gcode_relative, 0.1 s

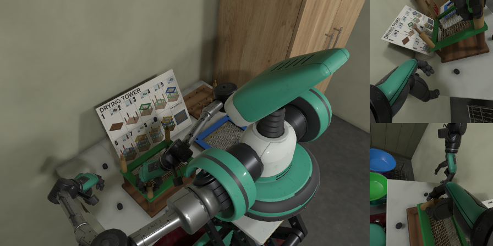R 288 246 168, 4 3 -100, 61 79 5, 14, tips 14 31 124, 23 61 125, 6 61 125, -10 43 56, -22 41 51. L 438 391 121, 4 -4 -100, -43 90 -5, 47, tips 14 -16 124, 23 -78 125, 6 -78 125, -10 -40 66, -22 -39 59. Base. Camera -228 598 1139, 49 -50 -71, -70 -71 2

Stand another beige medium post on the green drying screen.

T1 G91 G1 X-0.3 Y0.0 Z0.5 A0.0 B0.0 C0.0 S0.6
T1 M100 (thumb) -0.3 -4.6 1.2
T1 M100 (index) 0.5 2.5 0.4
T1 M100 (middle) -0.5 2.3 0.3
T2 G91 G1 X0.0 Y0.0 Z0.0 A0.0 B0.0 C0.0 S47.8
